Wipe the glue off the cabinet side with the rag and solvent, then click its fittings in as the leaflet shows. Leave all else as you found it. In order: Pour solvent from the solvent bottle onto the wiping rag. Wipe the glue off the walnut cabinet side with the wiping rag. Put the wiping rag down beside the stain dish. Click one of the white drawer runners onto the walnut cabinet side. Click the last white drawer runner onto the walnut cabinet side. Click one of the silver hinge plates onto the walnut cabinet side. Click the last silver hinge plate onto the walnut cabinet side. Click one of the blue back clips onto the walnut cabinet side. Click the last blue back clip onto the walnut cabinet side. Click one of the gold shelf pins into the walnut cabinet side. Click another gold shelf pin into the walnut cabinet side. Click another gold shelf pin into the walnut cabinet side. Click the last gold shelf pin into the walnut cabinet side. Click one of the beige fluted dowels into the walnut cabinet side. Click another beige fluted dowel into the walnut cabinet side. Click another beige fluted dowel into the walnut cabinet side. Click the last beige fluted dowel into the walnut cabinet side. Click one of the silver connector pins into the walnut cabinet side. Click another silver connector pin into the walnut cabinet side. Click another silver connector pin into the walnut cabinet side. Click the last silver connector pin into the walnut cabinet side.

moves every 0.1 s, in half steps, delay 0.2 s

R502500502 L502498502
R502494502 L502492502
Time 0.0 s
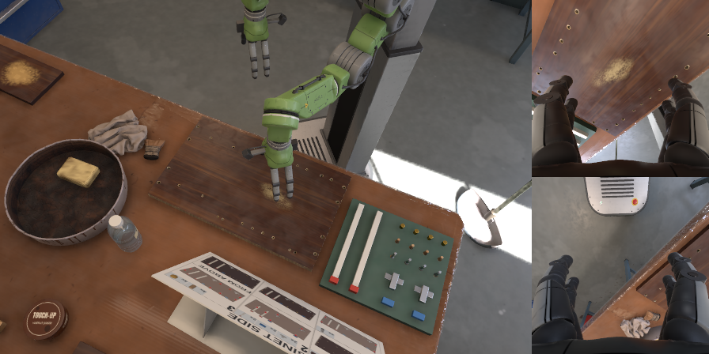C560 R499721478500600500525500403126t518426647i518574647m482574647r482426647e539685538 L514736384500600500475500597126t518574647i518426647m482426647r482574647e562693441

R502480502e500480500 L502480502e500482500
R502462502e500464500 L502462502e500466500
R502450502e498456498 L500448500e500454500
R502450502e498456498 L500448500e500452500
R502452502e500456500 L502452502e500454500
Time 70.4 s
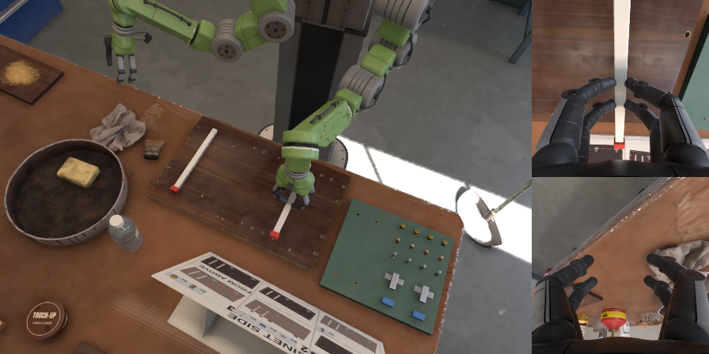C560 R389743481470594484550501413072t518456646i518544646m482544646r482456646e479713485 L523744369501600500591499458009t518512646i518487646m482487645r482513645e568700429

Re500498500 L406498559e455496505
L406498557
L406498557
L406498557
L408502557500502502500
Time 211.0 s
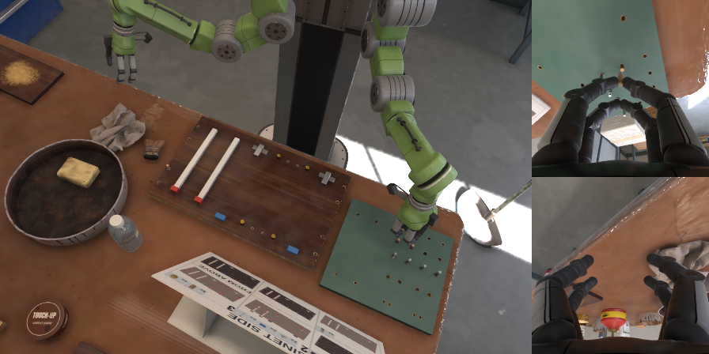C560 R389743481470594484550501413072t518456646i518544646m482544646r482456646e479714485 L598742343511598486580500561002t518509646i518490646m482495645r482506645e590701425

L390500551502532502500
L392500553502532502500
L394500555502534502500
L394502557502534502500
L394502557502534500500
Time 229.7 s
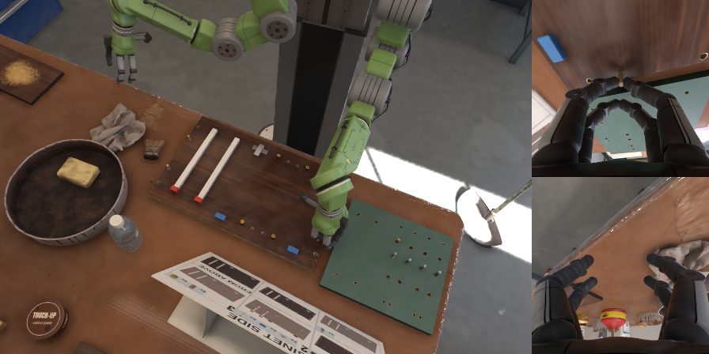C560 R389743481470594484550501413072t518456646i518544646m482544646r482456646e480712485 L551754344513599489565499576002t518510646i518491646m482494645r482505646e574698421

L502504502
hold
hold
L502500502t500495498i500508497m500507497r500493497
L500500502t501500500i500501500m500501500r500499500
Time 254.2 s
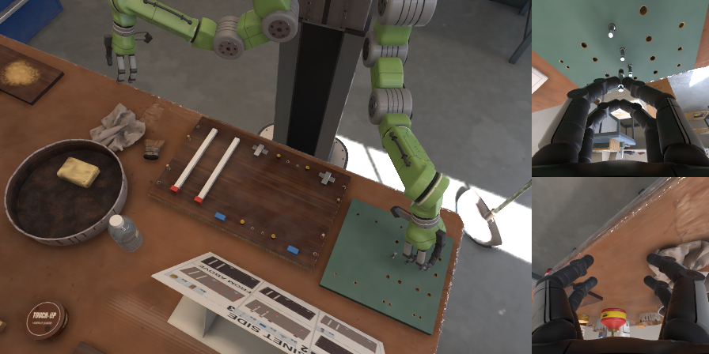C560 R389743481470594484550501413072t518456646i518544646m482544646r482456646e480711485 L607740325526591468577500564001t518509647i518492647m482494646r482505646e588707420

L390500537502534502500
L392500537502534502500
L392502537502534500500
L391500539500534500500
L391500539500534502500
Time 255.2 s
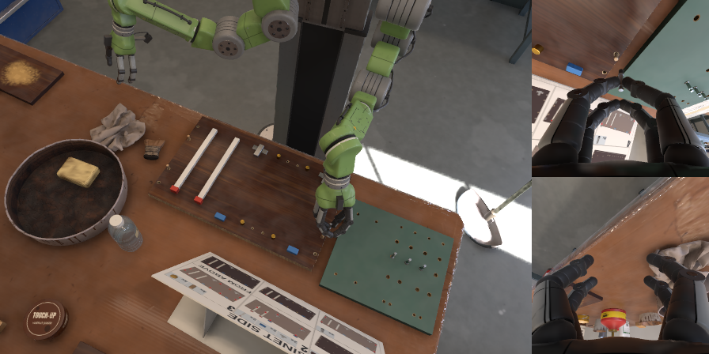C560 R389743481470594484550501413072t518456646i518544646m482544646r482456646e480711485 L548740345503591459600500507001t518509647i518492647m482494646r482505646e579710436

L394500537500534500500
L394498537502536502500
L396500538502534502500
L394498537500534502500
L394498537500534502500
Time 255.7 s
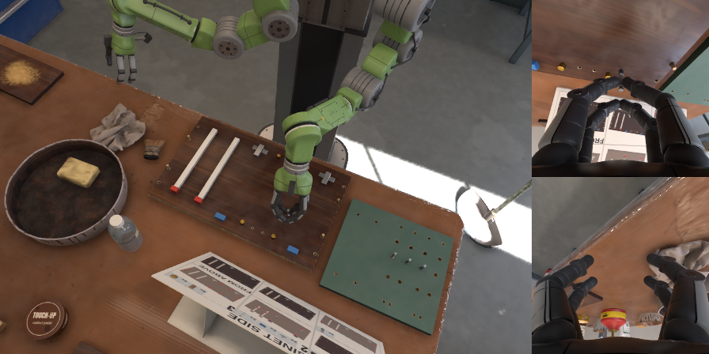C560 R389743481470594484550501413072t518456646i518544646m482544646r482456646e480711485 L519740355491591460597499477001t518509647i518492647m482494646r482505646e572709435

L394498537500534502500
L394498535500534502500
L394498537500534502500
L396498538500534502500
L394498537500534502500
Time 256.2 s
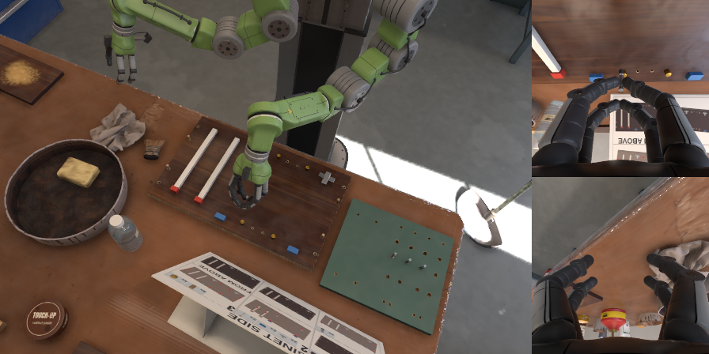C560 R389743481470594484550501413072t518456646i518544646m482544646r482456646e480711485 L491741365480591464586499450001t518509647i518492647m482494646r482505646e561707433

L394498535500534502500
L394496535500534502500
L396496536500534502500
L396496536500534502500
L394498535500534502500
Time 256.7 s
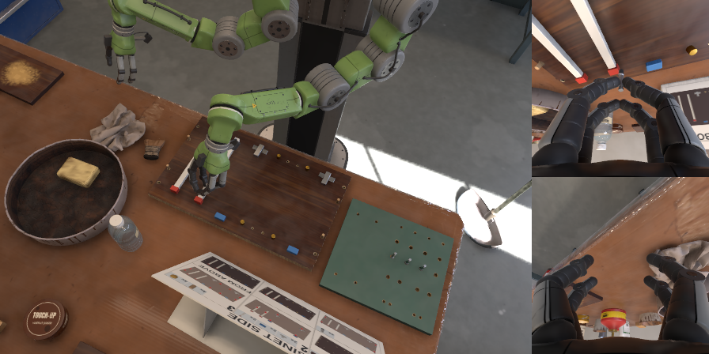C560 R389743481470594484550501413072t518456646i518544646m482544646r482456646e480711485 L463741375471591472567499426001t518509647i518492647m482494646r482505646e546701430

L394498535500534502500
L402502530500532502500
L419508526500528502500
L442522520500522502500
L465536512
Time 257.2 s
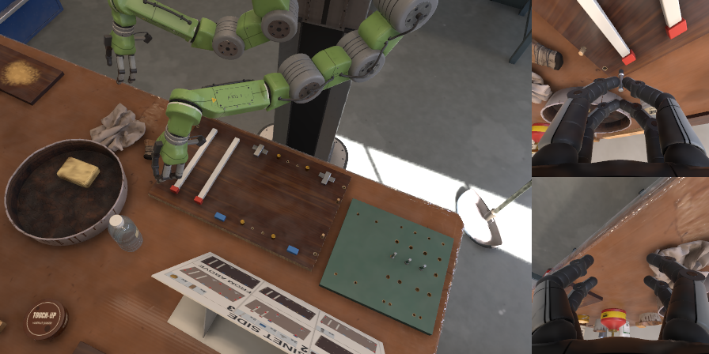C560 R389743481470594484550501413072t518456646i518544646m482544646r482456646e480711485 L435741384464592482543499410001t518509647i518492647m482494646r482505646e528690427

L481542506500504502500
L494538501
L500526500
Le504522500
hold
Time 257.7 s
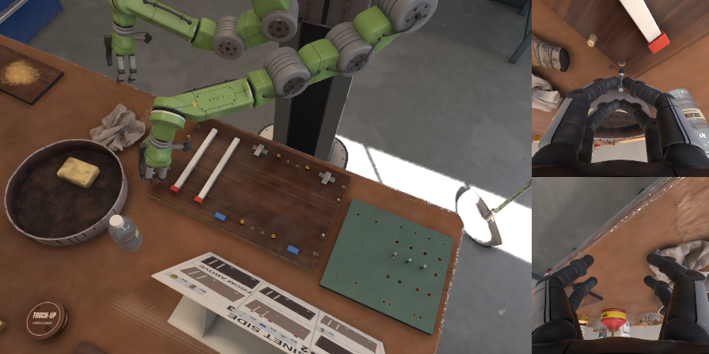C560 R389743481470594484550501413072t518456646i518544646m482544646r482456646e480711485 L425749388463592486533499406001t518509647i518492647m482494646r482505646e520685426

L504498500500500502500
hold
hold
L506502501
L508506501502500500500
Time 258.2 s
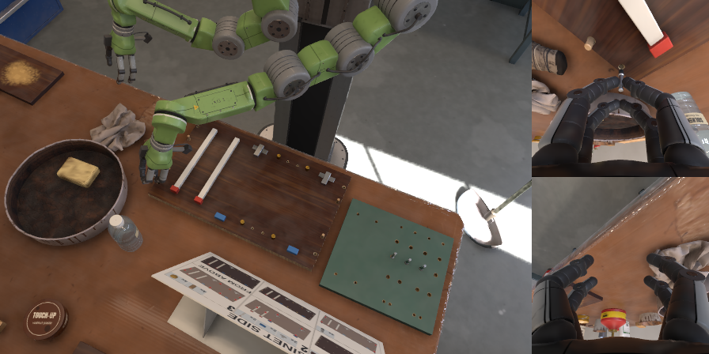C560 R389743481470594484550501413072t518456646i518544646m482544646r482456646e480711485 L425751387462591486533500406001t518509647i518492647m482494646r482505646e520687426

L506508501
L504506500
L504508502
L504510502
Lt500488494i500517492
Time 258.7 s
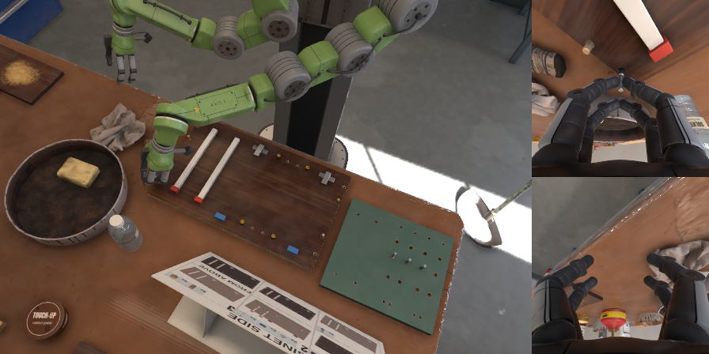C560 R389743481470594484550501413072t518456646i518544646m482544646r482456646e480711485 L425753387462591487533501406001t518509647i518492647m482494646r482505646e521688426

hold
hold
L504502500t500494498i500509497m500507497r500493497
L504498500t500500501i500501500m500501500r500499500
Lt500501500i500499500m500499500r500501500
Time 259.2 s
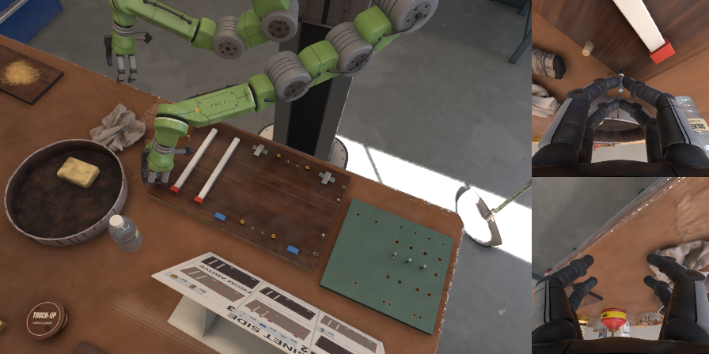C560 R389743481470594484550501413072t518456646i518544646m482544646r482456646e480711485 L425754387461591487533501406001t518509646i518492647m482494646r482505646e520688426

Lt500502500i500499500m500499500r500502500
Lt500502499i500498499m500498499r500502499
L502494502t500503499i500498499m500497499r500503499
L502484502t500505499i500493499m500493500r500507500
Re498498500 L502472500t500504500i500495500r500507501e498498500
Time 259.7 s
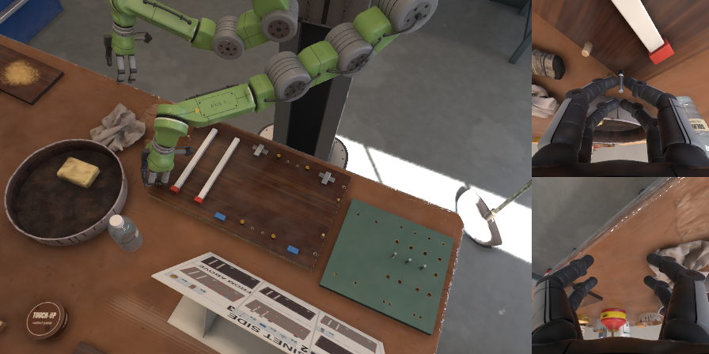C560 R389743481470594484550501413072t518456646i518544646m482544646r482456646e480711485 L426754387462591487533501406006t518512647i518489647m482492646r482507646e521688426

L502470500m500495501r500506501e500494500
L502472500e498492500
L502482502e498492500
Le498496500
hold
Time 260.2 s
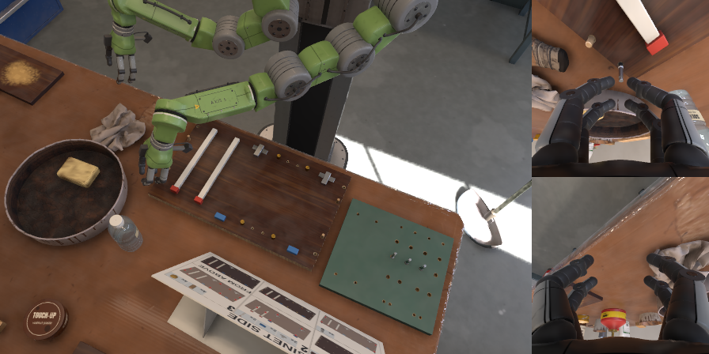C560 R389743481470594484550501413072t518456646i518544646m482544646r482456646e481710485 L425748387462591487533501406016t518516646i518484647m482485646r482515646e521687426

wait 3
L504496500
L506496501
L506496501
hold
hold
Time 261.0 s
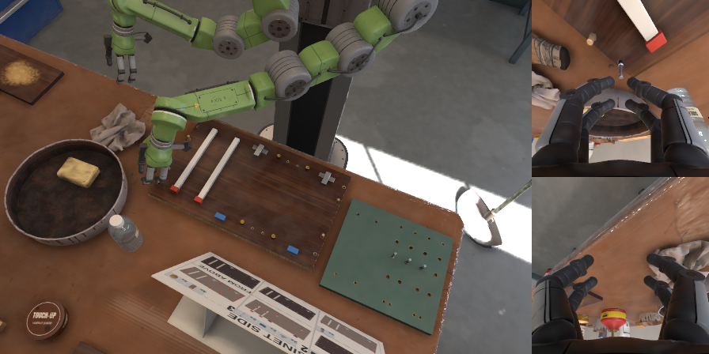C560 R389743481470594484550501413072t518456646i518544646m482544646r482456646e481710485 L426747387462591487533501406016t518516647i518484647m482485646r482515646e521687426

hold
Lt500495500i500506500m500504500r500496500
hold
Lt500495500i500506500m500504500r500496500
Lt500495500i500506499m500504500r500496500
Lt500495500i500506500m500504500r500496500
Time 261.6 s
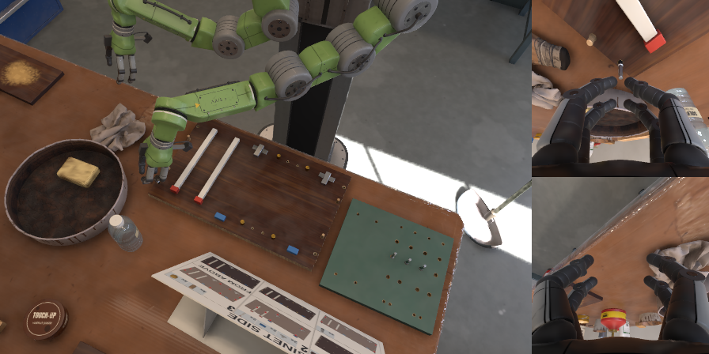C560 R389743481470594484550501413072t518456646i518544646m482544646r482456646e481710485 L426747387462591487533501406007t518512647i518489647m482488646r482512646e521688426

Lt500495500i500505500m500504500r500496500
Lt500496500m500504500r500496500
Lm500504500r500496500
L502502500t500496498i500507497m500504498r500496498
L502506500t500495498i500508497m500505498r500495498
L502510502
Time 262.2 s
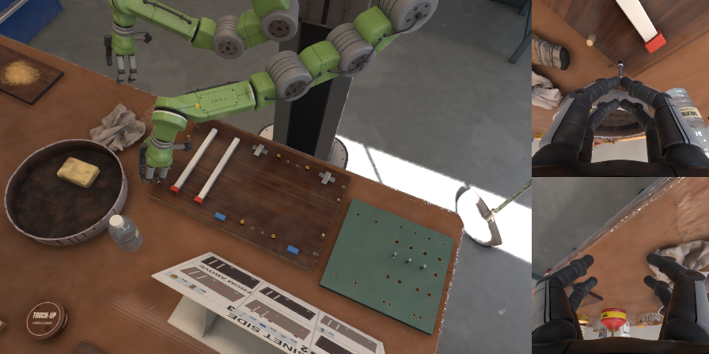C560 R389743481470594484550501413072t518456646i518544646m482544646r482456646e481710485 L426747387462591487533501406000t518507647i518493648m482493647r482507647e521688426

L504508502
L506508505t500494497i500509496m500506497r500494497
L506512505t500489495i500515493m500512494r500488494
L506516505t500487494i500518491m500516492r500484492
L506522503
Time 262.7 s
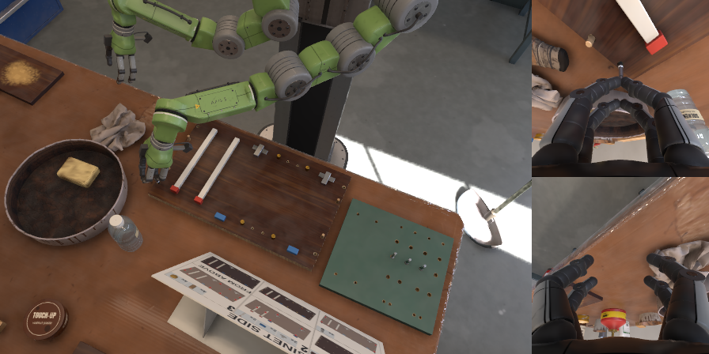C560 R389743481470594484550501413072t518456646i518544646m482544646r482456646e481710485 L426749387461591487533501406000t518506647i518495647m482494646r482506646e521688426

L508530503500500498500
L508536503
L510540505t501489495i500516493m500513494r500487494
Li500515494m500511495r500489495
L508526503t501493497i500510496m500507497r500493497
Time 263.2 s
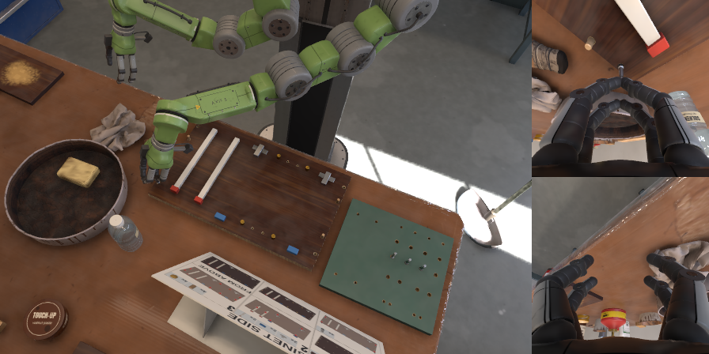C560 R389743481470594484550501413072t518456646i518544646m482544646r482456646e480710485 L426751387461591487533500406000t518506647i518495646m482495646r482506646e521688426

L504514500
L502502500
L502492500
L502486500
L502488502t500493497i500511495m500508496r500492496
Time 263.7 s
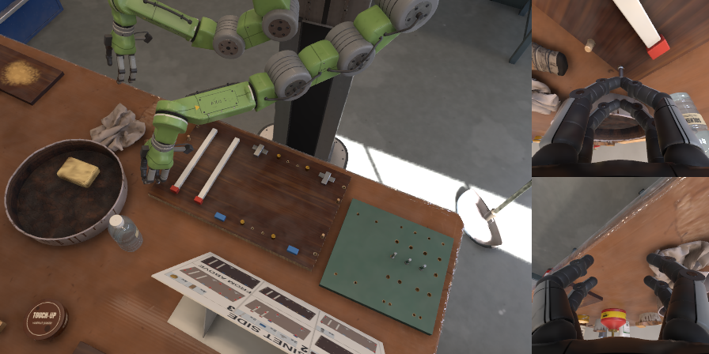C560 R389743481470594484550501413072t518456646i518544646m482544646r482456646e480710485 L426751387462592487533500406000t518505646i518495647m482494646r482506646e520688426

Lt500492497i500513495m500510496r500490496
Lt500491496i500514493m500511495r500489495
Lt500490495i500515492m500512494r500488494
L510494499500498500500t500491496i500514493m500511495r500489495
L525488492500494500500t500498498i500505497m500503498r500497498
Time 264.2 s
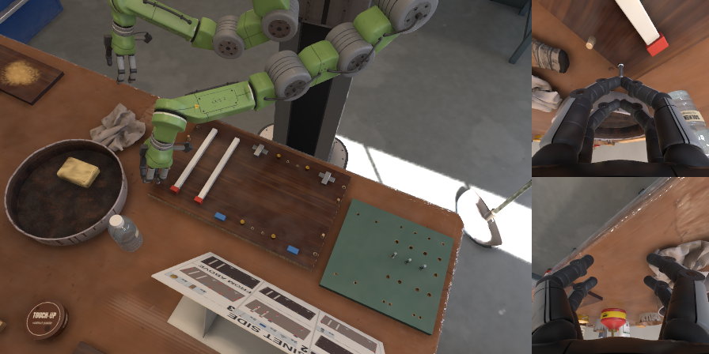C560 R389743481470594484550501413072t518456646i518544646m482544646r482456646e481710485 L426749387462592487533500406000t518506647i518495647m482494646r482506646e521687426

L548484485502488500500t500507499i500494499m500494500r500506500
L577490476502482498500t500510500i500490500m500490501r500510501
L600496470504478498500i500490500e566556503
L610500467504476498500e568556503
Re496506500 L610500465504474496500e566546503
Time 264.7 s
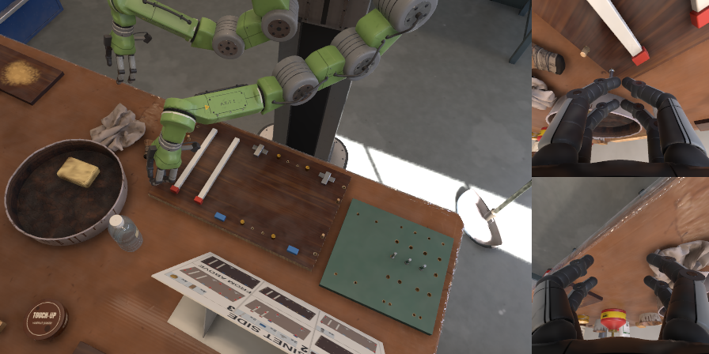C560 R389743481470594484550501413072t518456646i518544646m482544646r482456646e481710485 L434747384463592485541501409004t518511646i518491646m482490646r482510646e528694426

L610498463504474496500
L610500463504472496500
L610498465504472496500
L610500465504474496500
L610498463504474496500
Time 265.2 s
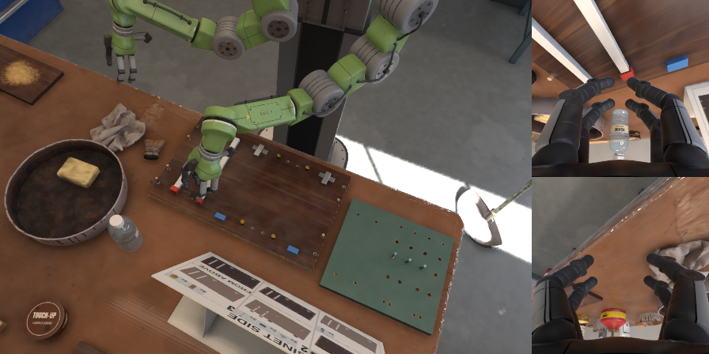C560 R389743481470594484550501413072t518456646i518544646m482544646r482456646e480711485 L462747375468593480560504420016t518516647i518484646m482485647r482516647e546706427

L612500463504474496500
L610498463504474496500
L612500463504472496500
L610498463504472496500
L610500465504474496500
